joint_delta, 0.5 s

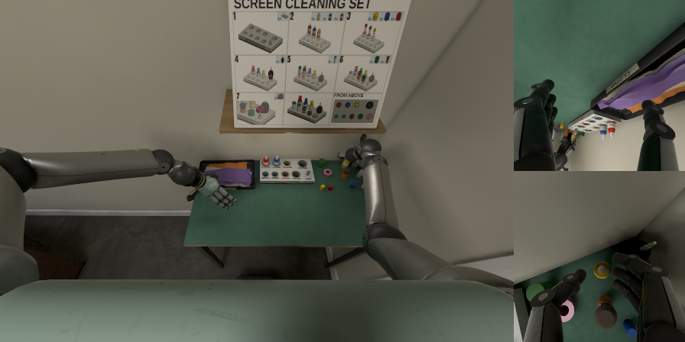R joints 26 14 12 64 -12 -61 105, 707 -460 75, 49 -16 -86, -31 -95 0, 39, tips 0 -29 145, 23 28 147, 0 28 147, -23 27 147. L joints 76 49 -112 104 -32 -11 -13, 518 149 94, 23 -39 -89, 85 52 -1, 126, tips 0 75 145, 23 -74 147, 0 -74 147, -23 -74 147. Torso joints 867. Base. Head 0 54. Camera 129 0 784, 58 0 -81, 0 -100 0

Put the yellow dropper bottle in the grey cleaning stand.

R503501497486504510498500t500500500i500499500m500500500r500500500 Lt500500500i500500500m500501500r500500500 B500500500
